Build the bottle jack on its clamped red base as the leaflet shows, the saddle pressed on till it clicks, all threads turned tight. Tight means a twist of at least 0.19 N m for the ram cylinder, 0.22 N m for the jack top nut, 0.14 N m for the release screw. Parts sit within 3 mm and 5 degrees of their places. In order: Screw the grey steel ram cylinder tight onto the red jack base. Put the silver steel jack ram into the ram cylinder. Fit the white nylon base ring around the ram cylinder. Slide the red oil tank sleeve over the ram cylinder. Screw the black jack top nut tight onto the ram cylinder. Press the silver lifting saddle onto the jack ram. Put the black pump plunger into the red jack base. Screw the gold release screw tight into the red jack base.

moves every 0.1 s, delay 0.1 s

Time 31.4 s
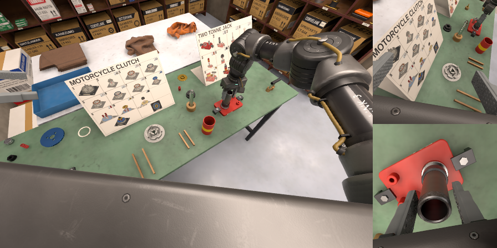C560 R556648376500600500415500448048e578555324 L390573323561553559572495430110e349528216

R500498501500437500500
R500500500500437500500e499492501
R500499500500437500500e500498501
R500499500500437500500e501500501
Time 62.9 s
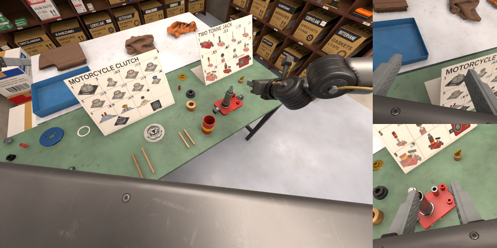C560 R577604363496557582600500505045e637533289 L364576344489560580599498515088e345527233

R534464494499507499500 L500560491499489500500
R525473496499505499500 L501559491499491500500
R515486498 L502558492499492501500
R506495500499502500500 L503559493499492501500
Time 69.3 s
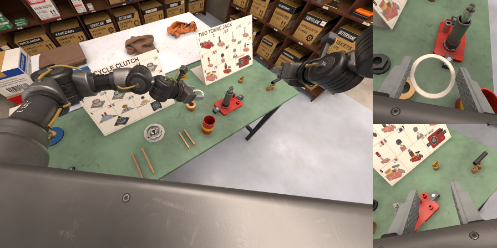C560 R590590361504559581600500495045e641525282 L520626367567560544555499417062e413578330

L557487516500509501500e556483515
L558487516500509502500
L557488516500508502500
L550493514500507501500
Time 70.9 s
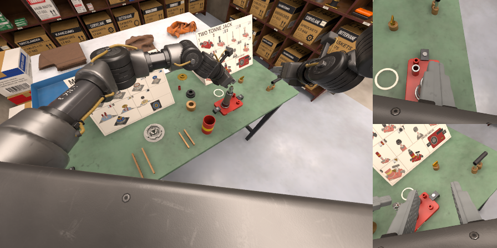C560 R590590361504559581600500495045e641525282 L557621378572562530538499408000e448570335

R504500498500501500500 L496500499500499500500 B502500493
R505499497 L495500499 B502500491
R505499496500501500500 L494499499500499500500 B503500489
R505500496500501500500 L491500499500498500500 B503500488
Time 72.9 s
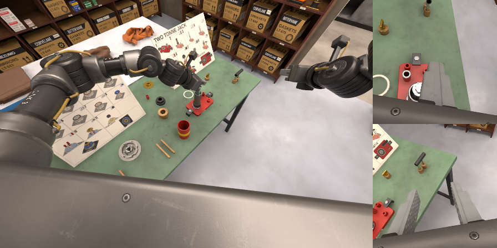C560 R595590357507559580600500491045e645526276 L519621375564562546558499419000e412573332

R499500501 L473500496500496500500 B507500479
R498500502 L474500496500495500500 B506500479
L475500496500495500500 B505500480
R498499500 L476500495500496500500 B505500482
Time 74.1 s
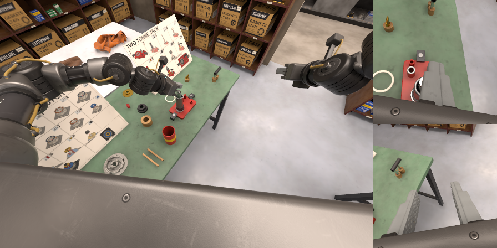C560 R592590359505559580600500493045e643526280 L492621370556562555571499429000e390572323

R495500504 L493500499500499500500 B500500499
R495500503500499500500 L494499499e495496498
R496499502 L496499499500499500500
R498500501 L497499500
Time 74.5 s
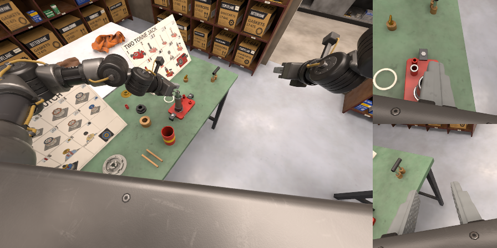C560 R590590361504559581600500495045e641526282 L490620370555562556572499430000e388571322

L499501500
R500500500
hold
hold
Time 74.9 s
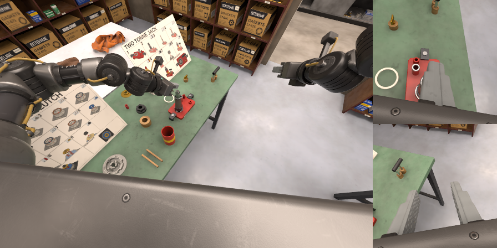C560 R590590361504559580600500495045e641526282 L489621370554563556572499431000e388571322

L492500510501499500540
L482500521501498499540
L473499532501497498540
L468501537502496498540
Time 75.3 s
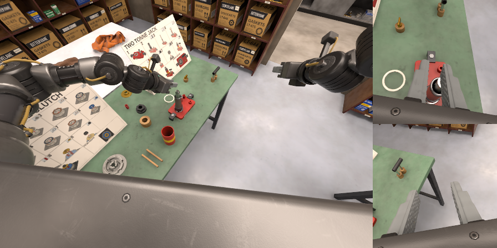C560 R590590361504559581600500495045e641526282 L483621377553562558574499433032e384571319

L470512536503497499540
L474526530502497499530
L484540519501498499500
L492549509
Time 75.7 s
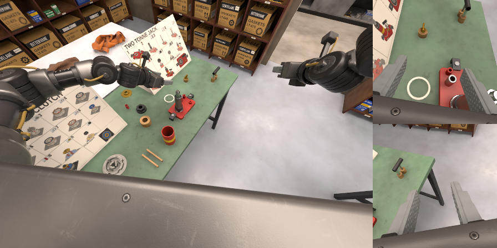C560 R590590361504559581600500495045e641526282 L473630390552559562577500436076e382577316

L498554503
L500553500e511527496
L500545499
L500533499
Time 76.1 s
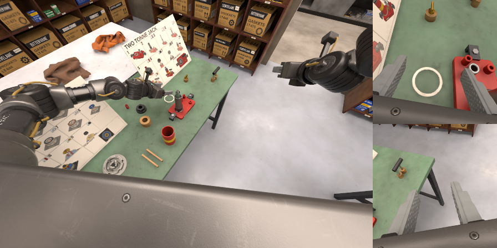C560 R590590361504559580600500495045e641526282 L472651391552559562577500436076e386587314

L500517499
hold
hold
L500500499
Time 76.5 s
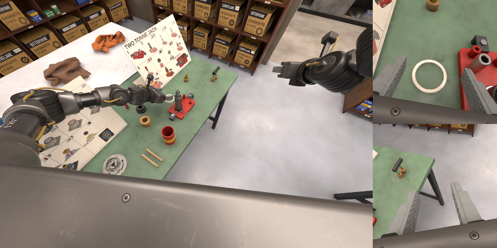C560 R590590361504559581600500495045e641526282 L472655390552559562577500436076e387590314

hold
L501508502
L504522507
L506531509
L506528508
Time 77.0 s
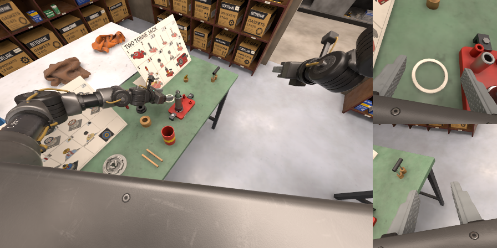C560 R590590361504559581600500495045e641526282 L473661392552559562577500436076e392594314

L503519505
L501508502
hold
L500500500
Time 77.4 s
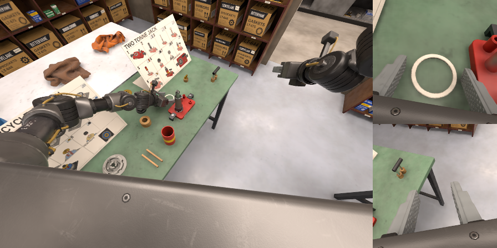C560 R590590361504559581600500495045e641525282 L474667394552559562577500436076e395597315

hold
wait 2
L500500501500500500460
L500500501500500500460
L501500501500500500460
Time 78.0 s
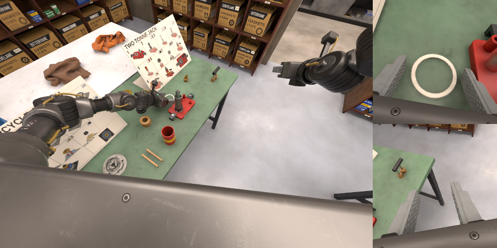C560 R590590361504559581600500495045e641526282 L474667394552559562577500436071e395597315

L500500500500500500460
L500500500500500500490
L500500500500500500490
L500498500500500500490
L500486499
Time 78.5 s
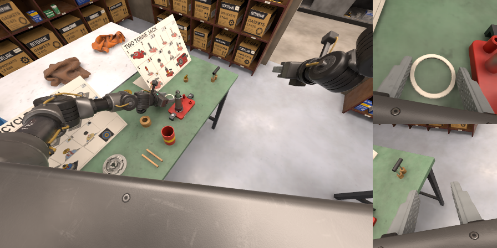C560 R590590361504559581600500495045e641526282 L474667394552559562577500436062e395597315

L500471499
L502456497
L504448494500500500500
L506443492
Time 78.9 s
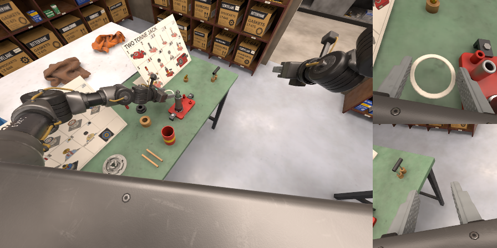C560 R590590361504559581600500495045e641526282 L475651393552559562577500436062e389589316

L506444490500500500500
L507443489e490467507
L509444487
L513451482500499500500
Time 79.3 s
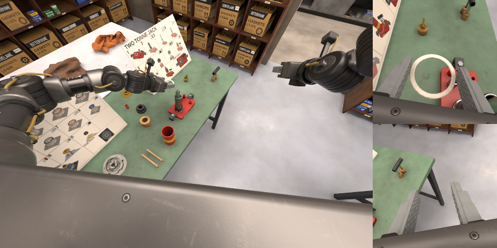C560 R590590361504559581600500495045e641526282 L478628388552558563577500436062e385576318

L518461475
L524476466
L527492461499499500500
L522507468
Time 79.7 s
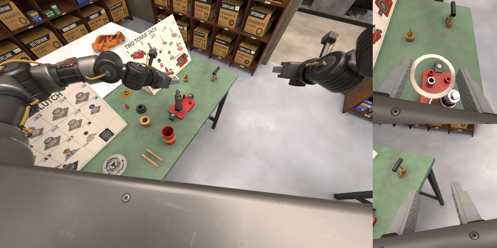C560 R590590361504559581600500495045e641526282 L486617376551558563578500438062e387572321

L514514480
L506512491500500500500
hold
L500500499
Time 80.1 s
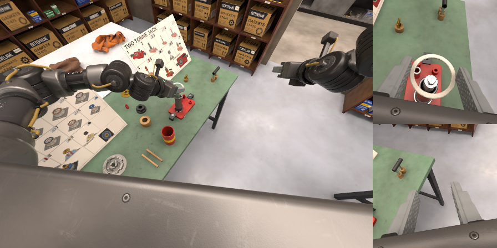C560 R590590361504559580600500495045e641526282 L490621370550559563578500438062e390576321

hold
hold
L500515500
L500531500
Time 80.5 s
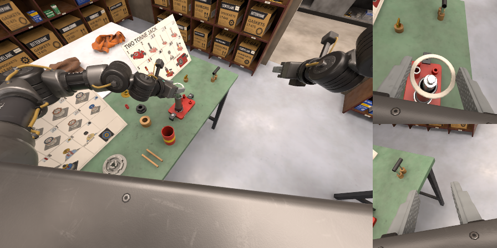C560 R590590361504559581600500495045e641526282 L490623370550559563578500438062e389577321

L500548500e501532488
L500557500e503535486
L500563499
L499559499
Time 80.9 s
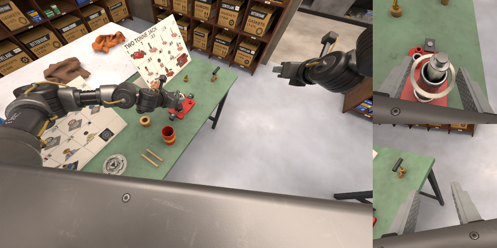C560 R590590361504559580600500495045e641526282 L491645370550559563578500438062e391591316

L499546499
L500531500
L500519500
L500513499
